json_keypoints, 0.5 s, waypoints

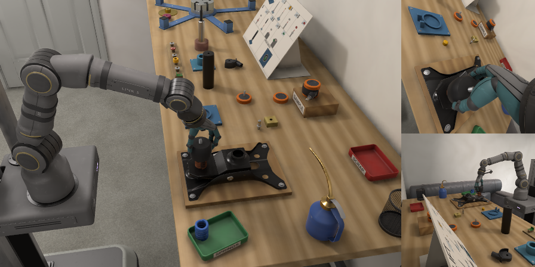R 505 -45 122, -19 -10 -98, 89 41 -21, 56, tips 14 5 105, 20 74 105, 5 74 105. Base. Camera 392 -816 817, 11 76 -64, 99 -15 -1
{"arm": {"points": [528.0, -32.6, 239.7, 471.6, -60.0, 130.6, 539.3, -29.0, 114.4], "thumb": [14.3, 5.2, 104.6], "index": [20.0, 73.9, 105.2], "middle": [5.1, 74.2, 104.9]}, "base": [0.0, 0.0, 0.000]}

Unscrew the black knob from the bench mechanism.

{"arm": {"points": [502.3, -20.4, 239.8, 510.2, -74.6, 128.7, 500.9, -15.2, 116.1], "thumb": [12.4, 18.1, 103.6], "index": [19.0, 66.8, 105.2], "middle": [5.1, 67.1, 103.9]}, "base": [-0.1, -0.1, 0.000]}
